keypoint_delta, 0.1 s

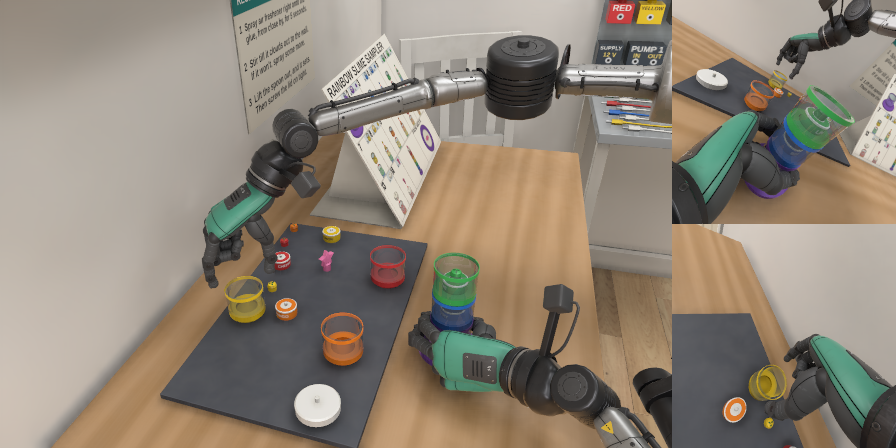R -160 472 630, 0 100 1, -93 0 -36, 46, tips 15 5 125, 14 89 126, 6 43 74, -10 40 66, -22 39 59. L 133 519 563, -2 36 93, 100 -2 3, 39, tips 15 -16 124, 24 -68 125, 6 -73 125, -10 -44 55, -22 -42 51. Base. Camera 558, -2 53 85, 100 4 0

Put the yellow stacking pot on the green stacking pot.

R499510501502501497501501498t500500500i500500500m500500499r500500500l500500500 L500501500485498500515498501t501465490i498517495m500515495r500500500l500500500 B500500500
